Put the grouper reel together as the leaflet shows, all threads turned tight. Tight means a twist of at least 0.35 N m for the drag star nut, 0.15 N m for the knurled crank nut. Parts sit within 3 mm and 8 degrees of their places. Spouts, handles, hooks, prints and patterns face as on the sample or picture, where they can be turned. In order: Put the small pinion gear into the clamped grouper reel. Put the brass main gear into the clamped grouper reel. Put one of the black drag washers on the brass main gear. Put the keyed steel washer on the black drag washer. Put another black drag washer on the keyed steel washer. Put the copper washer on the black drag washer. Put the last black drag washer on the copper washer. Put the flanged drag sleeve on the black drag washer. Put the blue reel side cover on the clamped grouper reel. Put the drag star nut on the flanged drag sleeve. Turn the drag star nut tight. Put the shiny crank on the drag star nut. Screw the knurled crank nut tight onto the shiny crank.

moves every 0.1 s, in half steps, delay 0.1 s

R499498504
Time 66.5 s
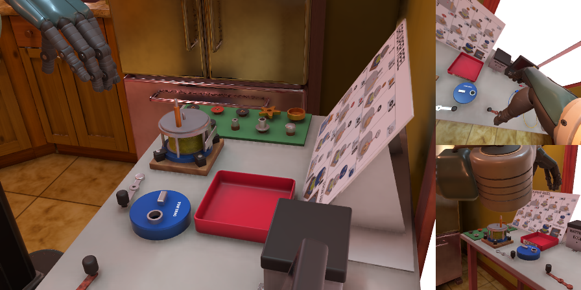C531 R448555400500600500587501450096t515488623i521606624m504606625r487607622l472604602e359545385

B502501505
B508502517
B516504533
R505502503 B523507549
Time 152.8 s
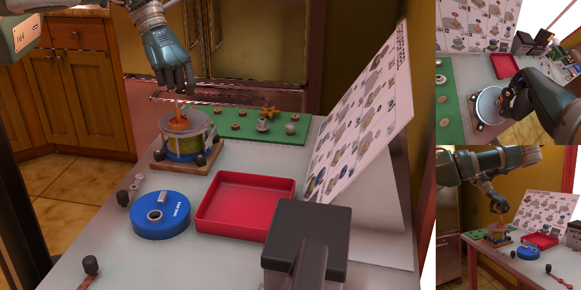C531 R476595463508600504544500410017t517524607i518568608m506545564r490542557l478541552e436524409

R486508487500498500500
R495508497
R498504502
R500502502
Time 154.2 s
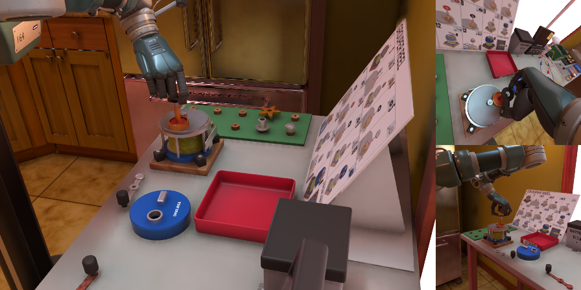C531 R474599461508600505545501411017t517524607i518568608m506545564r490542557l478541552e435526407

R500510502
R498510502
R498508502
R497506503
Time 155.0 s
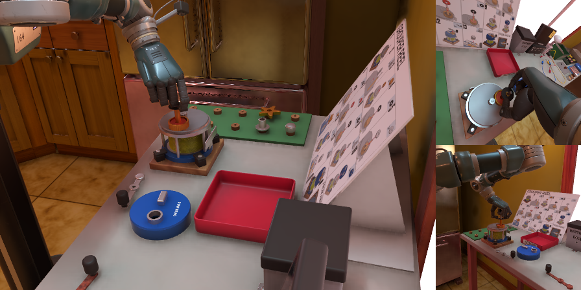C531 R474602461508600504545500411017t517524607i518568608m506545564r490542557l478541552e436528408

R498506502
R498508502t500504497i500494498
R498510502
R500510502
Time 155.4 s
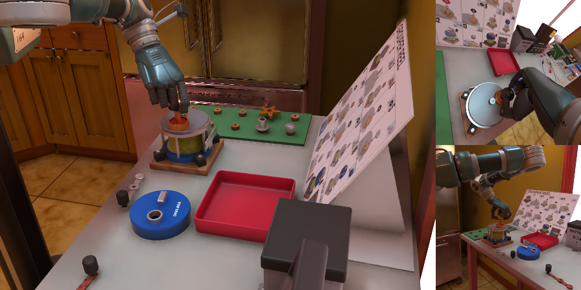C531 R474604461508600505545500411017t517524607i517568608m506545564r490542557l478541552e436529408

R500510502
R500510502
R500510502
R500510502
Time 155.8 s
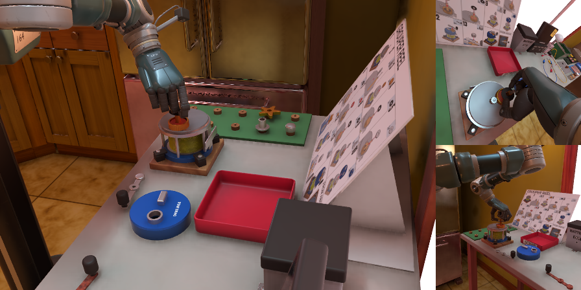C531 R474606461508600504545500411017t517524607i517568609m506545564r490542557l478541552e437530408

R500498502
hold
R498494502
hold
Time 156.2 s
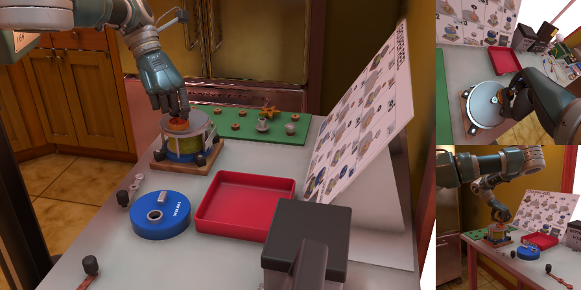C531 R474607461508600504545500411017t517524607i517568609m506545564r490542557l478541552e437530408

hold
hold
hold
R498502502
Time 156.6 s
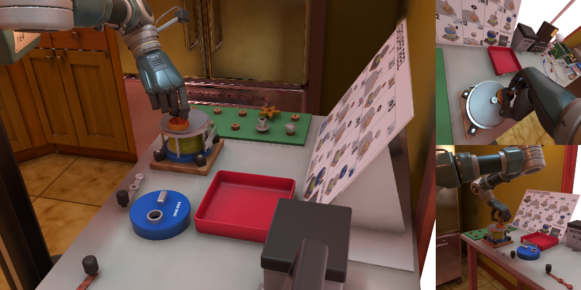C531 R474606461508600504545500411017t517524607i517568609m506545564r490542557l478541552e437530408

R498508502
R498512502
R500510502
R500508502
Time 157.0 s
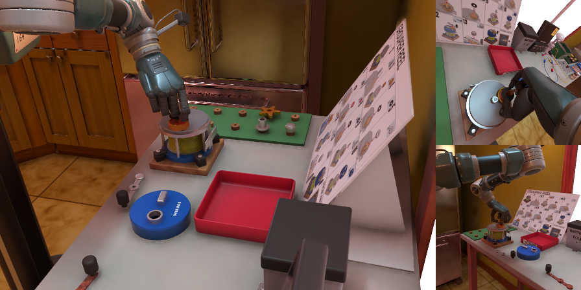C531 R474608461508600504545500411017t517524607i517568609m506545564r490542557l478541552e437531408

R500508502
R498508502
hold
R498502502
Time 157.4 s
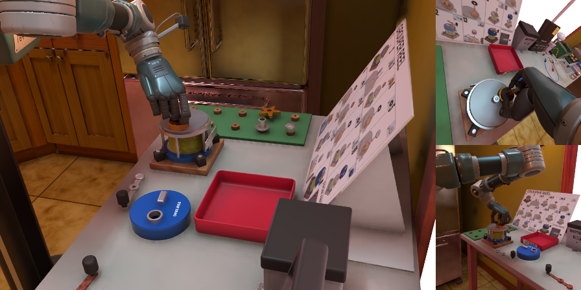C531 R474610461508600504545500411017t517524607i517568609m506545564r490542557l478541552e438532409

hold
hold
Rt499503499
R500498502t500501499i501497499
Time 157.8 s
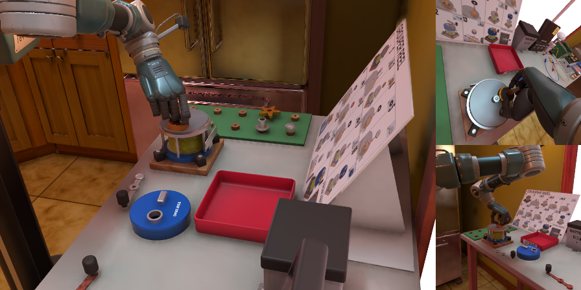C531 R474610461508600504545500411017t517524607i517568609m506545564r490542557l478541552e438532409

Rt500499500i500501500
R500496502
R500494502t500498500i500502500
R497486503t500497500i500503500
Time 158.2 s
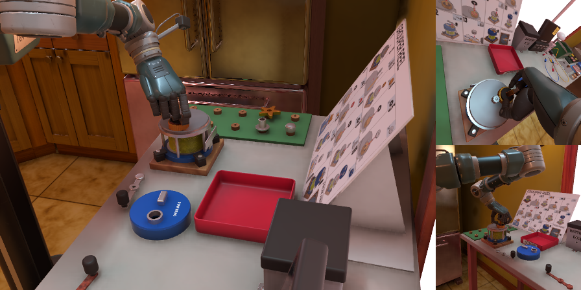C531 R474610461508600504545500411019t517523607i517569609m506545564r490542557l478541552e437532408

R499474504i499505500m500500502r500499501l500500501
R503454507t499499500i499503499m500499505r500500503
R510436510m500500506r500499504l501498506
R525424518m500500506l501498505
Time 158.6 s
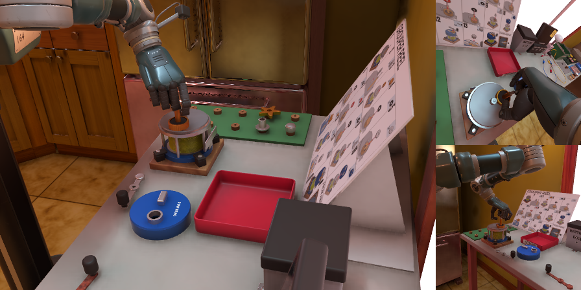C531 R475601461508600505545500411023t517521607i516573608m506544568r490542559l478541554e436527408

R541422527498502500500m500499505r500497504
R561434540m500499504r500498503l500500502
R576454547r500499503l500500502
R583482553
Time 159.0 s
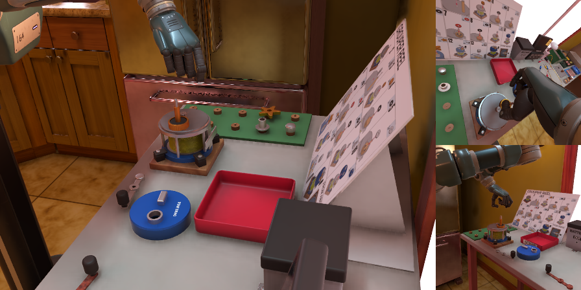C531 R487587468508600504544500410022t516521607i516573608m506544573r490539564l479539558e440521417

R583506553500500500500m500500501r500500502
R581526550r500501501
R578542547r500501501
R570560544
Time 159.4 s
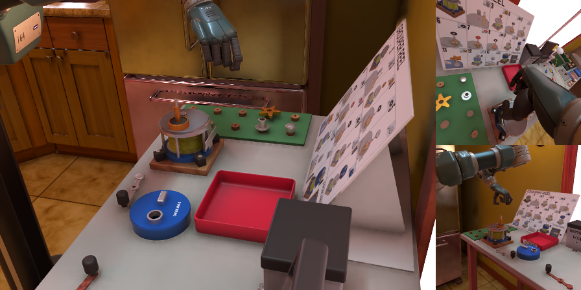C531 R505591479507600504544500410022t516521607i516573608m506544574r490540565l479539559e449525431

R561572540
R552582532
R543590528
R530596521
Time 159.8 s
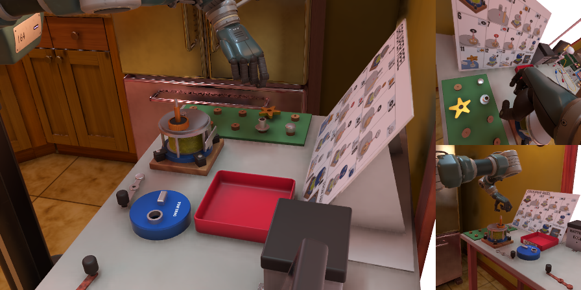C531 R517608486507600504544500410022t516521607i516573608m506544574r490540566l479539559e455536443

R521594515498502498500
R512582509
R505568505
R500548502
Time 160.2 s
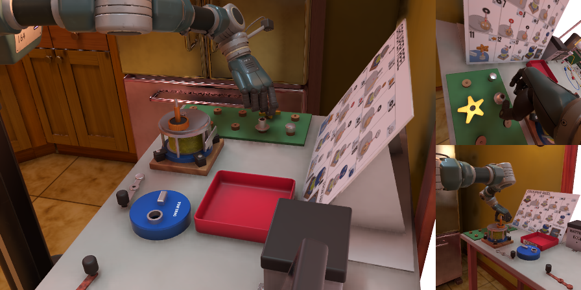C531 R521626488508600503543500410022t516521607i516573608m506544574r490540566l479539559e457547449

R498534502
R498518502
R498510502
hold
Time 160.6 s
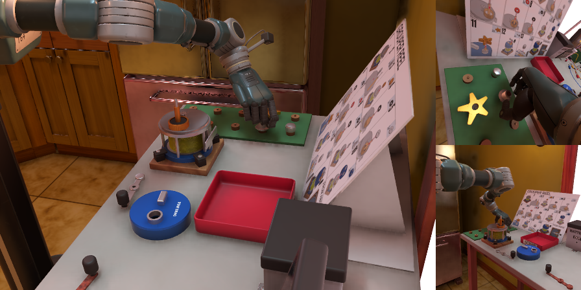C531 R521631488508600503543499410022t516521607i516573608m506544574r490540566l479539559e457550450

hold
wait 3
Rt501505500i501495500
R499500504
Ri501495500
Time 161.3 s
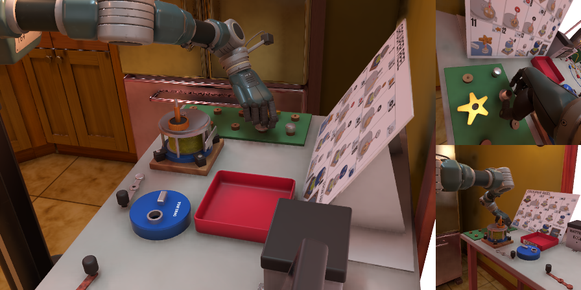C531 R521631488508600503543499410017t517524607i517569608m506544574r490540566l479539559e457550450

Rt500502500i500495500
Ri500495500
Rt500502500i500495500
Rt500503500i500495500
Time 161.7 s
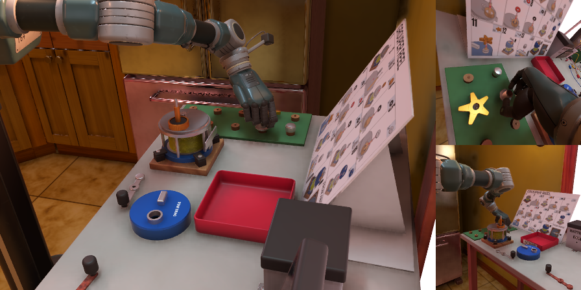C531 R521631488508600503543499410012t517527607i518564608m506544574r490540566l479539559e457550451

Rt501504500i501495500
Rt501504500i501495500
Rt500504500i501495500
Rt500501499i500498499
